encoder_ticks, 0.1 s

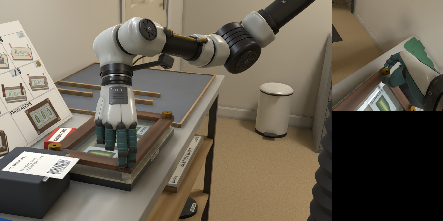R joints 30 35 74 60 -83 -52, 529 -411 70, 0 -1 -100, 71 70 -1, 32, tips 15 24 125, 24 70 126, 7 70 126, -10 40 66, -21 39 60. Torso joints 389. Base. Camera 1056 69 434, -76 -55 -35, -60 80 3
2394,2443,2888,2728,1101,1459,32,15,24,125,24,70,126,7,70,126,-10,40,66,-21,39,60,389,0,0,2048

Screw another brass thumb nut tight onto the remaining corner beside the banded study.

2508,2418,2725,2745,981,1206,32,15,23,125,24,71,126,6,71,126,-10,40,66,-21,39,59,389,0,0,2048
